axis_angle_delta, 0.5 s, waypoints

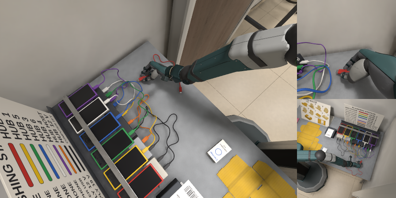R 715 329 26, 27 70 -66, 93 -36 0, 2, tips 14 36 123, 16 61 125, 7 46 63. Base. Camera 418 501 719, 27 -16 -95, -64 -77 -5

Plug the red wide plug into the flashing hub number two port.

position: -0.3 -0.2 -0.9; rotation: -0.84 0.26 0.48 9.1; gripper: 0.0; thumb: 0.2 1.5 -0.5; index: 0.2 -1.3 -0.4; middle: 0.0 0.0 0.0
base: 0.0 0.0 0.0
